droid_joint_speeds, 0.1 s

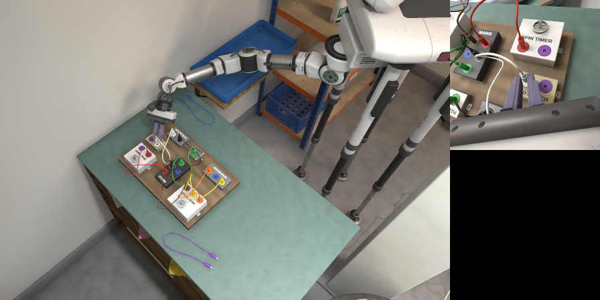R joints 32 74 -80 57 -73 59 -56, 952 109 78, 25 66 -70, 94 -35 0, 10. Torso joints 690. Base. Camera 741 1018 1385, -5 -54 -84, -100 5 2

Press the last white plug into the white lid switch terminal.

[-0.01, -0.03, 0.00, -0.03, 0.00, -0.01, -0.04, 1.00, 0.000, 0.000, 0.000, 0.00]
